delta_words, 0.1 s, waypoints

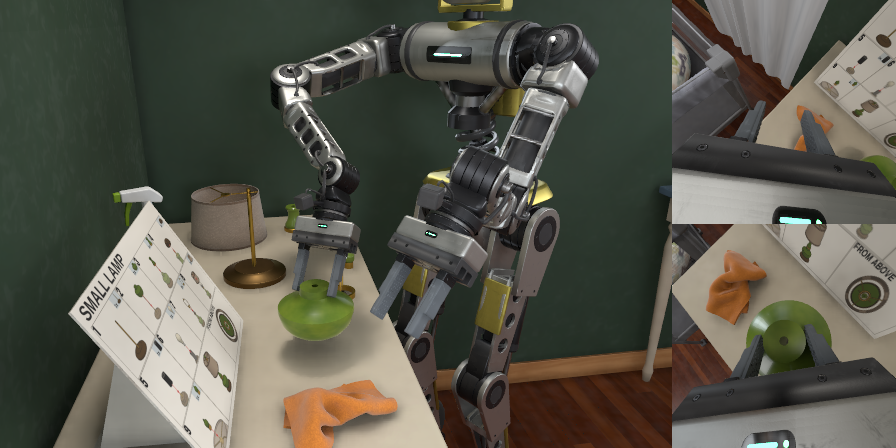R -47 446 900, -22 83 -51, -92 0 40, 57. L 68 345 610, -53 73 -42, -62 0 78, 50. Base. Camera 570, -1 34 94, 100 2 0

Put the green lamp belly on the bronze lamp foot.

R left 10 up 72 away 32 tipaway 1 cw 12 close 14 L right 0 cw 1 B500500500
